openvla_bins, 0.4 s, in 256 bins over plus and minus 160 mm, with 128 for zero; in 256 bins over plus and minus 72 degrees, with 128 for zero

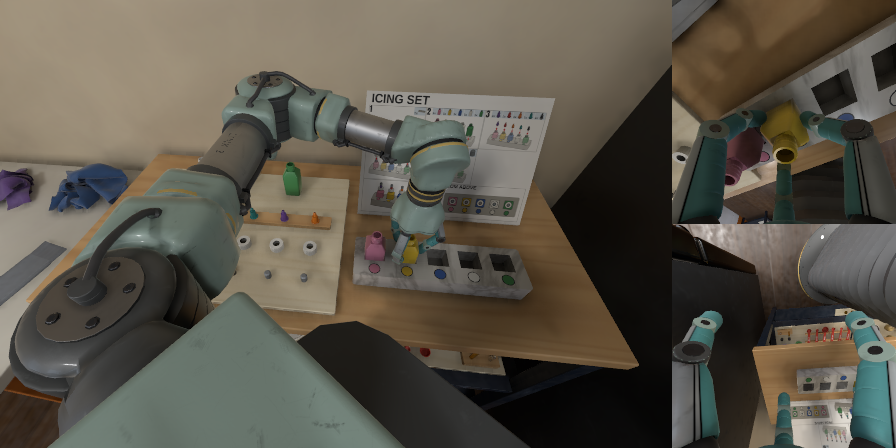R 395 192 204, 0 66 75, -76 -49 43, 142, tips 0 -82 147, 71 41 147, -71 41 147. L 150 49 581, 0 66 75, 99 8 -7, 44, tips 0 29 146, 26 -16 147, -26 -15 146. Base. Head 41 49. Camera 1403, 0 -66 -75

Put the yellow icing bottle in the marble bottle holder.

128 128 128 128 128 128 255 128 128 128 128 128 128 128 128 128 128 126 126 128 128 128 88 128 137 130 144 122 133 113 123 133 128 128 128 128 128
